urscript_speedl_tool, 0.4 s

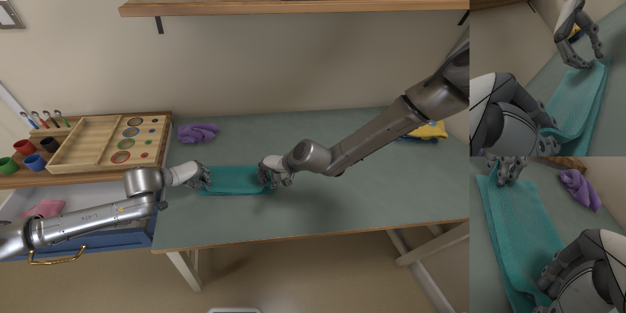R 121 587 430, 2 100 -3, -68 3 73, 19, tips 16 33 134, 25 69 136, 7 68 135, -11 69 131. L -109 586 428, 35 90 25, -73 43 -53, 0, tips 18 -45 134, 25 -58 136, 6 -56 135, -11 -51 132. Base. Head 0 46. Camera 1396, 0 72 69, 100 0 0

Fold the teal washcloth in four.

speedl(in_tool([0.002, -0.019, -0.002, 0.19, 0.00, 0.00]), a=5) # right
rq_move(165) # right
set_thumb([-0.003, -0.018, -0.001]) # right
set_index([0.001, 0.018, 0.000]) # right
set_middle([0.000, 0.017, 0.000]) # right
set_ring([0.000, 0.017, 0.000]) # right
speedl(in_tool([0.000, 0.001, 0.000, 0.00, 0.00, 0.00]), a=5) # left
rq_move(255) # left
set_thumb([0.000, 0.000, 0.000]) # left
set_index([0.000, 0.000, 0.000]) # left
set_middle([0.000, 0.000, 0.000]) # left
set_ring([0.000, 0.000, 0.000]) # left
set_base([0.000, 0.000, 0.000])
set_head([0.00, 0.00])
